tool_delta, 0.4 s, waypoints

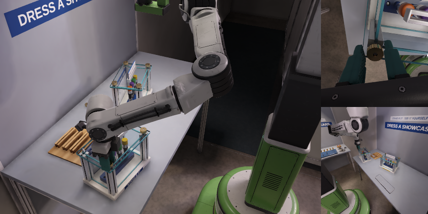R -167 720 626, 0 100 0, 23 -1 97, 32. Base. Camera 906, 1 61 79, 100 -1 0

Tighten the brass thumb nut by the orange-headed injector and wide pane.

R500500500500500500468 B500500500
